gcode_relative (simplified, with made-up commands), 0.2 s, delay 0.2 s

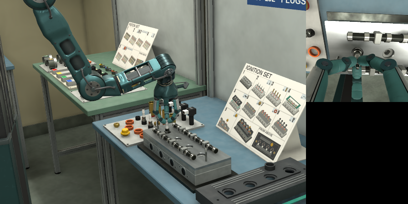R 480 103 117, 0 0 -100, -19 -98 0, 6, tips 0 -9 149, 9 5 150, -12 7 151. Base. Camera 180 -1392 715, 16 93 -33, 98 -18 -6

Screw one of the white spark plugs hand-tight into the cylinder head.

G91 G1 X-0.1 Y0.2 Z0.4 A0.1 B-0.2 C-18.5 S0.0
M100 (thumb) 0.0 1.7 -0.8
M100 (index) -1.3 -0.4 -0.9
M100 (middle) 1.1 -0.5 -0.5
